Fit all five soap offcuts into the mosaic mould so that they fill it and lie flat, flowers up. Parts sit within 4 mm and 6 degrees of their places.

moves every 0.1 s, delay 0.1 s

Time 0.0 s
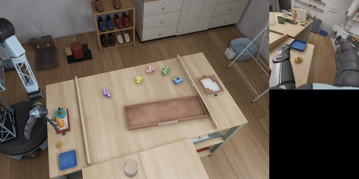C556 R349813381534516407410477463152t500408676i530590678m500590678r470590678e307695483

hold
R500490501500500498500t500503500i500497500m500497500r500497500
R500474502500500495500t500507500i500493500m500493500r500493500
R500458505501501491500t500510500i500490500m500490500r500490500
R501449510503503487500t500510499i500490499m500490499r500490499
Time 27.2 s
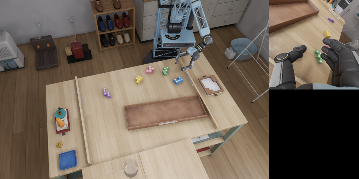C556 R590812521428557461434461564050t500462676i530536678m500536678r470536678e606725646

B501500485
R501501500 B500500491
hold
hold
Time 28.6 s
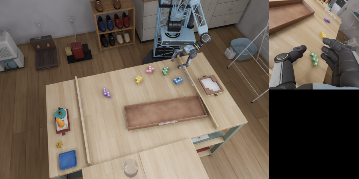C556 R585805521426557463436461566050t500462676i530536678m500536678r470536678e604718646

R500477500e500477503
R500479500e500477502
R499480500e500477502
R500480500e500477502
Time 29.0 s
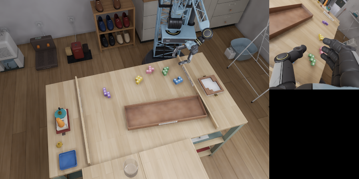C556 R585795521427557463436460566050t500462676i530536678m500536678r470536678e604709647

R500480500e500477502
R500479500e500477502
R500479500e500477502
R500479500e500477502
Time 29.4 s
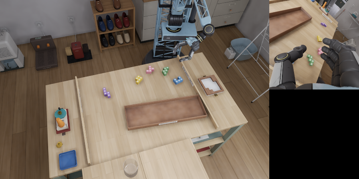C556 R585786521426557463436461566050t500462676i530536678m500536678r470536678e604700647

R500479500e500477502
R499479500e500477502
R500480500e500477502
R500482500e500477501
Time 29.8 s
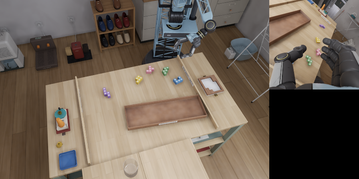C556 R584777521426557463436461566050t500462676i530536678m500536678r470536678e604691647

R500487500e499480499
Re499488500
R500500500
hold
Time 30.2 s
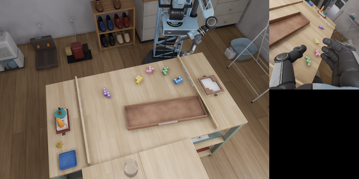C556 R584771521426557463436461566050t500462676i530536678m500536678r470536678e604684646

hold
hold
R501510497
R502522494
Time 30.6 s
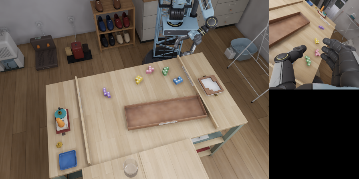C556 R585771521426557463436461566050t500462676i530536678m500536678r470536678e604684646

R504537489
R505547486
R505554484500499500500
R505558483
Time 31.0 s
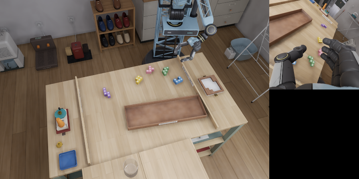C556 R586786517426557464437460566050t500462676i530536678m500536678r470536678e604687637

R506559484
R507560484
R506559484500499500500
R505555485
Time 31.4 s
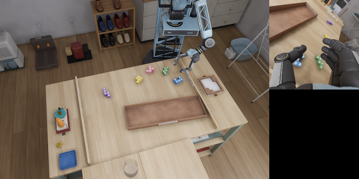C556 R588810510426557463436460566050t500462676i530536678m500536678r470536678e605696619

R504546488
R503536491
R502525494
R502518495
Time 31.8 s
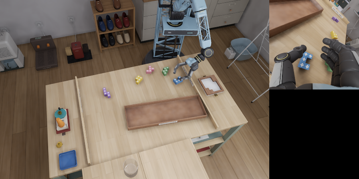C556 R590827505427557463436460566050t500462676i530536678m500536678r470536678e607705604

R501510498500499499500
R500505499
hold
hold
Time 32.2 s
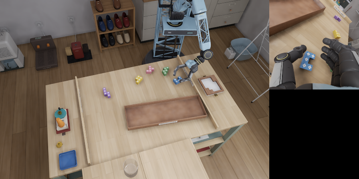C556 R590830504427557462435461565050t500462676i530536678m500536678r470536678e608708601

hold
R500500501
hold
R499501501
R499501501
